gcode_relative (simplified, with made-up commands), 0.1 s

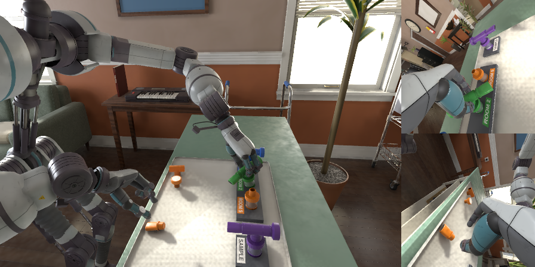R 460 -195 99, 64 0 -77, 1 100 0, 25, tips 21 27 153, 22 89 155, 9 54 92. L 750 11 110, 23 20 -95, -68 73 -2, 19, tips 22 -39 153, 29 -78 154, 6 -79 154. Base. Camera 702 -713 592, -14 89 -43, 99 14 -3

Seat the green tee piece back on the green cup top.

T1 G91 G1 X0.0 Y0.0 Z0.0 A0.0 B0.0 C0.0 S24.7
T2 G91 G1 X0.1 Y0.0 Z2.0 A0.0 B0.0 C0.0 S4.3
